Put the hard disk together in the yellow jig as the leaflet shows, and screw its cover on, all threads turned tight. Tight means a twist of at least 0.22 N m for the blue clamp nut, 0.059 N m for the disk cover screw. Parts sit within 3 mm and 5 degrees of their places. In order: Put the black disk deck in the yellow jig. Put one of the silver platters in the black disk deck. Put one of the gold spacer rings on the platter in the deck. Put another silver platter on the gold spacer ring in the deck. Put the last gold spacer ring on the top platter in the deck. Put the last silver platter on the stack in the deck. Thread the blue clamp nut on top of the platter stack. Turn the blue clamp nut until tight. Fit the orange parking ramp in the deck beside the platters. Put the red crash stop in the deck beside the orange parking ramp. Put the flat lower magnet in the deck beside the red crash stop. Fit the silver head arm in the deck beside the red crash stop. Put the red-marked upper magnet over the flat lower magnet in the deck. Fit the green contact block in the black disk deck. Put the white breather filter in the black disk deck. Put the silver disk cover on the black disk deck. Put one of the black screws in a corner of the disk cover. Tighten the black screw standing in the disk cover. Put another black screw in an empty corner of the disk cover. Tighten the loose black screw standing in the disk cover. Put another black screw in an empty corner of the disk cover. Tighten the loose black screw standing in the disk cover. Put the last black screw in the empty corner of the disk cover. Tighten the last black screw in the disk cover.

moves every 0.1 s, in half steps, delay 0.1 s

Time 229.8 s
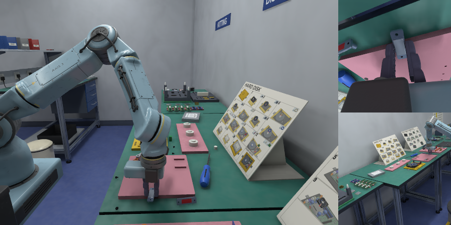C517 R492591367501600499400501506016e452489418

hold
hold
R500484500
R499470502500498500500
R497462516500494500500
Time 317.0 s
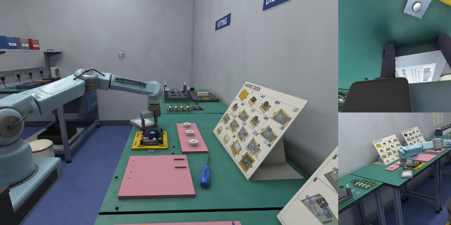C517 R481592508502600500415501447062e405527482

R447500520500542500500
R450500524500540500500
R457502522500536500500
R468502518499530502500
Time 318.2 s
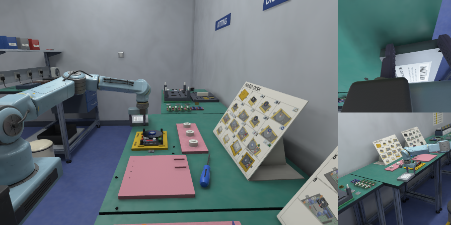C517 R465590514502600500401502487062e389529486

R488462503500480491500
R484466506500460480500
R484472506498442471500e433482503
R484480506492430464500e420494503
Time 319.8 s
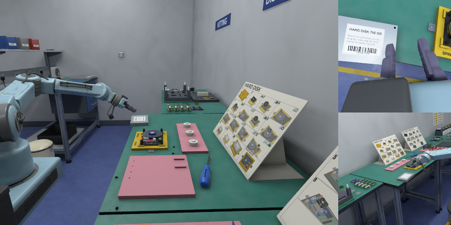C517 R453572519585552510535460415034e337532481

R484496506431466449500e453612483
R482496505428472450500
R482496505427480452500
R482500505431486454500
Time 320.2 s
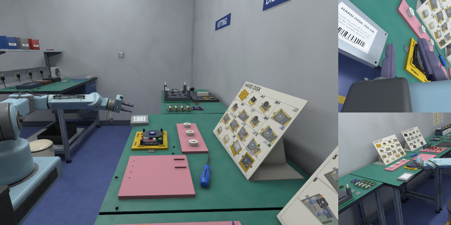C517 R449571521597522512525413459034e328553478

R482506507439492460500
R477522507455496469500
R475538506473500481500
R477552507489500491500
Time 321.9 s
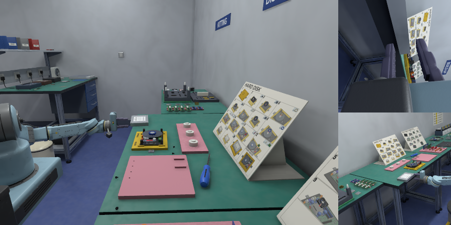C517 R441595524599499513498400501031e328590467

R521498507
R517498506
R512500503499500502496
R506498501
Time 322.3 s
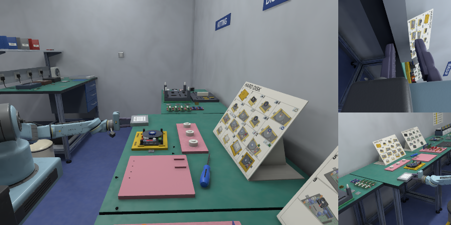C517 R445595526599499514499400500030e330588469

hold
R500498500
R500498500500500500474
hold
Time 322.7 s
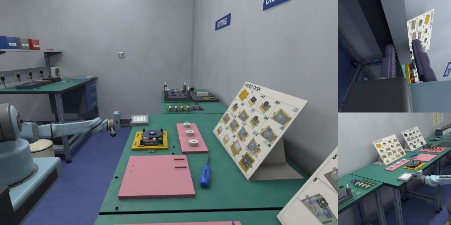C517 R446594526599500513500400500026e331587470

hold
hold
hold
hold
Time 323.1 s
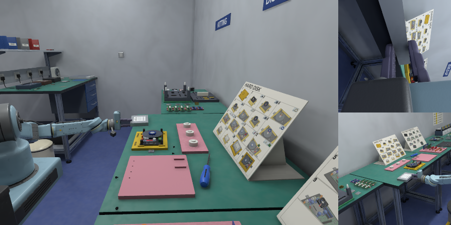C517 R446594526599499513499400500020e331587470

R500488500
R500472500
R502456495
R505448485
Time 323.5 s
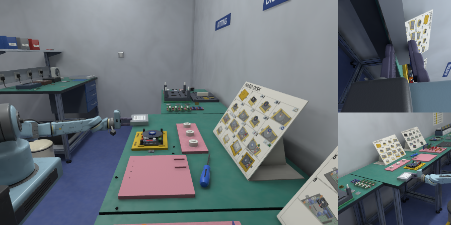C517 R446591526599500513500400500020e330584471

R507434479
R510426474
R513430462
R517442448
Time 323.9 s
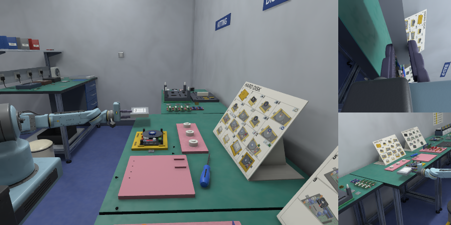C517 R448577522599500513500400500020e327574473

R521458433500502500500
R527472420499504502500
R529478415501504503500
R531482411501504503500
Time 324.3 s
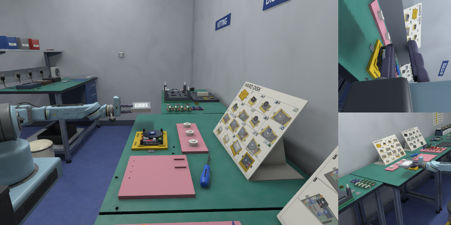C517 R453568508599501512500400501020e325565475

R530492408499506502500
R530500408499506502500
R529510410499504502500
R529520410499504502500
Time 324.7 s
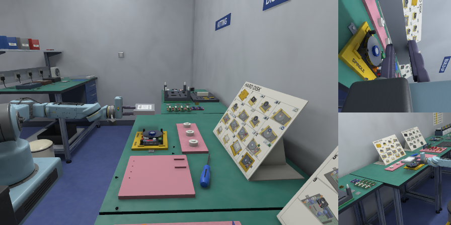C517 R460565488600502509502400501020e328560477

R531526411499506502500
R529528415
R525532424501504503500
R520538436
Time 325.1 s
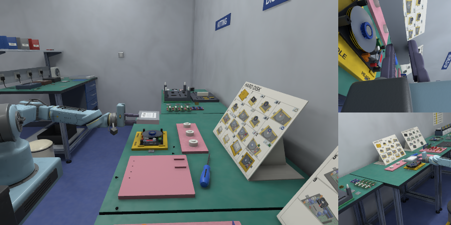C517 R467571469600504506504400501020e336563480

R515538456500502500500
R510534474
R504520486
hold
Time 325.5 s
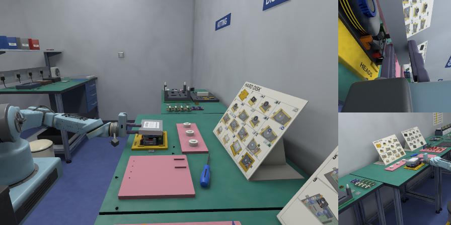C517 R470579459600505504505400501020e342571480

hold
R500500500
hold
R503506499
R503512499
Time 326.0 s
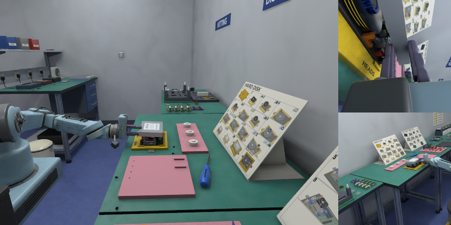C517 R470580459600505504505400501020e342572480

R504514500
R504512500
R503506499502498501500
hold
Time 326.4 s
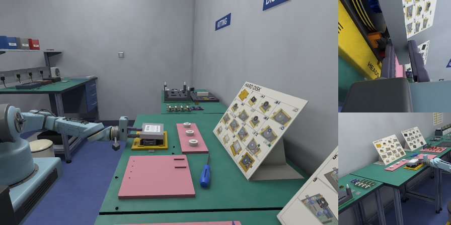C517 R471582458600505504505400501020e343575480

hold
hold
R500500500
R500504500501502498500
R497506501
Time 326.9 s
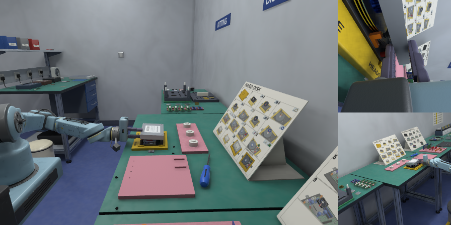C517 R471583458600505505505400501020e343575480

R497506501
R498506499499500497500
R500508500
R500508500501500498500
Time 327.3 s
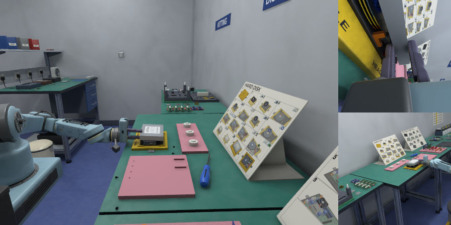C517 R471584458600504505504400501020e342577479

R500508500501500498500
R498506499
R500506500
R500504500
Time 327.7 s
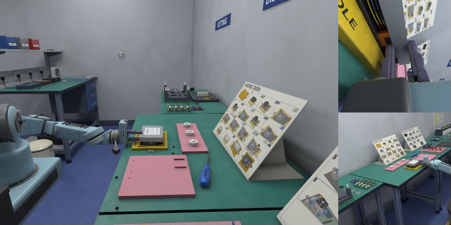C517 R471586458600503505503400501020e341580477

R500502500
hold
hold
R500500500500500500510
R500500500500500500506
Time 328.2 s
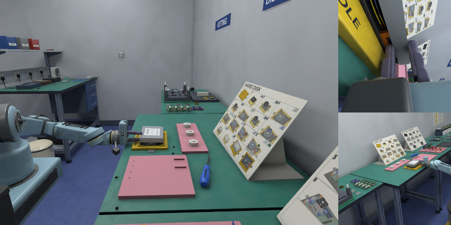C517 R471586458600503505503400501020e341581477

hold
hold
R498500499500500500504
R496500498
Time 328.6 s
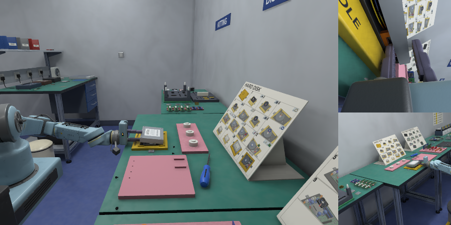C517 R471586459600503505503400501026e341581477

R494500499
R491500500
R489500500
R489498500
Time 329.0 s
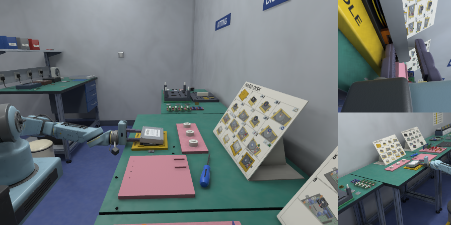C517 R470587458600503505503400501030e340581477

R487498501
R485498500
R487498501
R494498499
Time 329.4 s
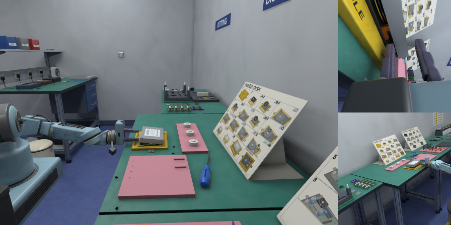C517 R467586458600503505503400500030e337580476

hold
hold
hold
R497488501499500502500
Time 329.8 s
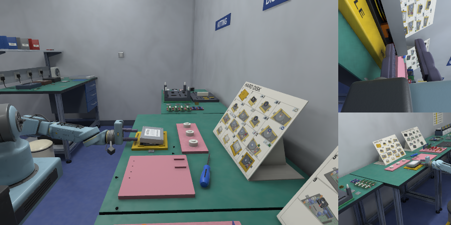C517 R466586458600503505503400500030e336580476

R495478502499500506482e501460513
R497474507501500518500e509414528
R500476511500498529500
R503480512500498539500e539330539
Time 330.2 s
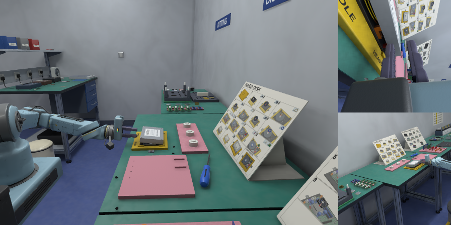C517 R465581459599512505512401501013e336570479

R504488515498500543500
R506488516499500546500e558328508
R506488516499500546500e562338493
R507490514499500546500e571344479
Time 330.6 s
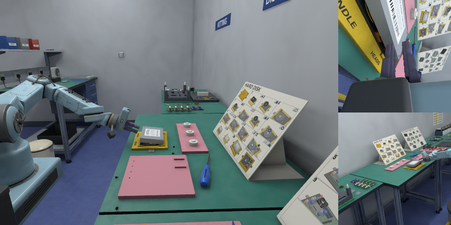C517 R467578462590543504543410502012e346534485

R510492513498498543500e576350466
R515496511499498537500
R519500511499500526500
R523504508
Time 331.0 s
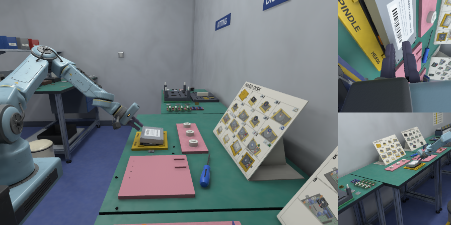C517 R470577464574567504567426503012e363502478

R518506504500498504500
hold
R503500499500500500500
hold
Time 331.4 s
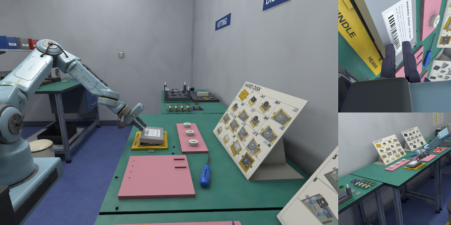C517 R473578464571570504570429504012e371496476

hold
R500502500
R501506498
R501508498
R502508496
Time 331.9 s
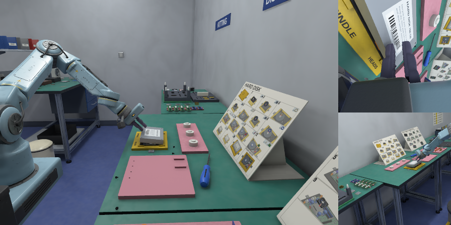C517 R473579464572570504570428504012e371497476

R502508496500502500500
R502510496
R501510498
R502510496
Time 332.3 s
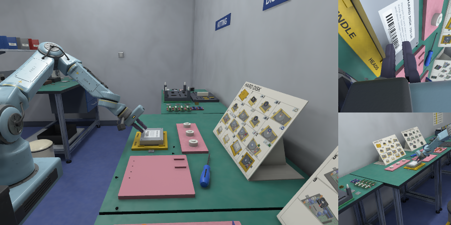C517 R473581464572570503570428503012e371499477

R503508497
R503508497
R501506498
R500500500
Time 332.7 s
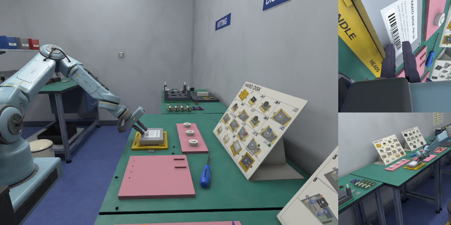C517 R474582463572570503570428503012e372501479

hold
hold
hold
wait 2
R498486499
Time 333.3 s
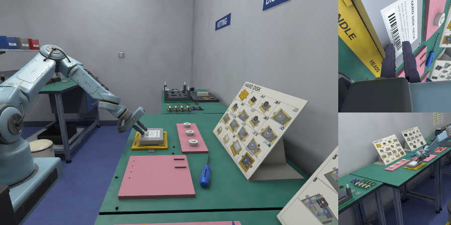C517 R474582463572570503570428503012e372501479

R500474500502502501510
R505476498512512503500
R511486494521524507500
R515490491532536512500
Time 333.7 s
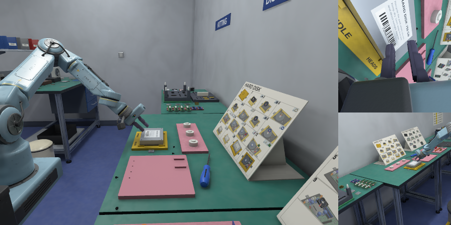C517 R474578463570571503571430495022e373495475

R517492490539544515500
R520492489541548516500
R520492489541550516500
R520492489541552516500
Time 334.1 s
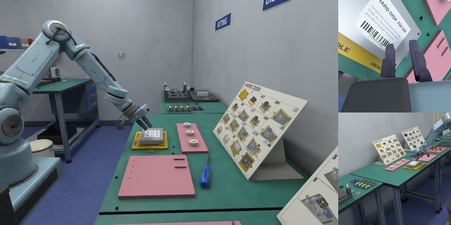C517 R478577460563578502569446452022e388480463

R520492489539554515500
R520492489537554516500
R518492488537556516500
R521492487535556516500
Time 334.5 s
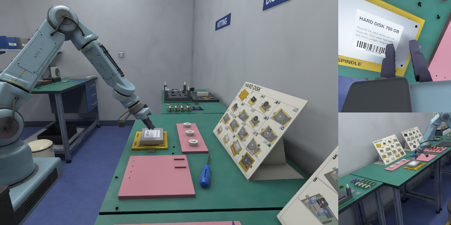C517 R483576458554584502546472416022e404470447

R518494488532556517500
R521494487529558518500
R521494487529560518500
R518498488528560517500
